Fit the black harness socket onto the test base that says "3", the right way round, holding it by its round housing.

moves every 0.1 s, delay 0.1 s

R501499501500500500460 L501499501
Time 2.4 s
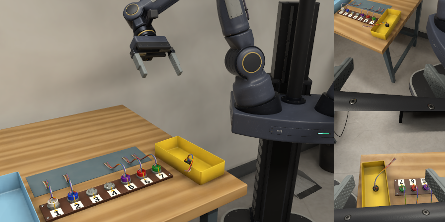C521 R494557480537564432416491446110e537477534 L618552436423557530547519586110e684481484

R503504500504500502460
R507512499510500506460
R512521496515500509460
R517528493517500510460 L501500501
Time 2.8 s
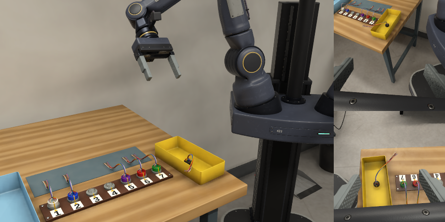C521 R496561479532573440417492445076e540477535 L618552436423557530547519586110e684481484

R521535491517500509466
R523538490517500509500
R523541490517500509500
R522543491517500510500
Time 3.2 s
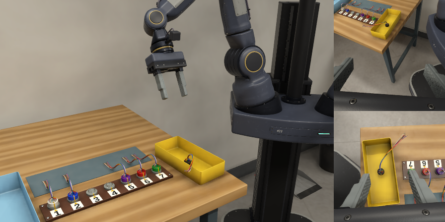C521 R504575475523588458418495444052e541476536 L618552436423557530547519586110e684481484

R518543493516500509500
R515544495517500509500
R511544497517501509500
R507541499516501510500
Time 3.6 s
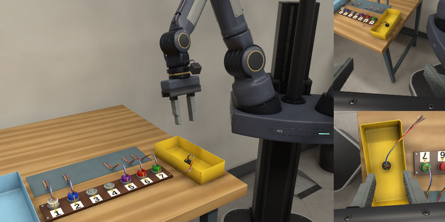C521 R511596472510598483418499443042e529481530 L618552436423557530547519586110e684481484

R504535501514500509500
R501525502510500507500
R500514502506500504500
hold
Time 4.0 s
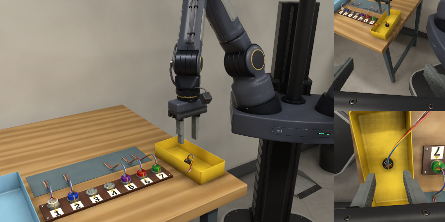C521 R512607472501600498418500442042e520486519 L618552436423557530547519586110e684481484

R500500502
hold
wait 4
R501499502
hold
